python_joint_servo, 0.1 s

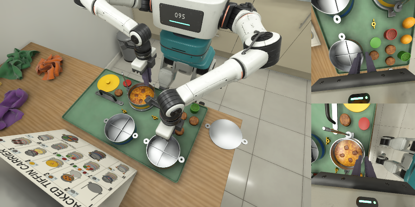R joints 115 22 -107 110 -71 77 -7, 387 -56 79, 3 -1 -100, -100 2 -3, 13. L joints 107 20 -116 64 -66 80 -52, 581 163 58, 0 0 -100, -100 0 0, 18. Torso joints 305. Base. Camera 782 253 679, -42 -30 -85, -47 88 -7
right.servo_j([2.015, 0.390, -1.865, 1.915, -1.243, 1.339, -0.127])
right.gripper.move(0.013)
left.servo_j([1.873, 0.348, -2.026, 1.113, -1.159, 1.404, -0.905])
left.gripper.move(0.018)
torso.move(0.305)
base.move(0.000, 0.000, 0.000)

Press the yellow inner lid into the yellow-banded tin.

right.servo_j([2.089, 0.441, -1.804, 1.883, -1.151, 1.439, -0.194])
left.servo_j([1.856, 0.349, -2.030, 1.117, -1.168, 1.385, -0.902])
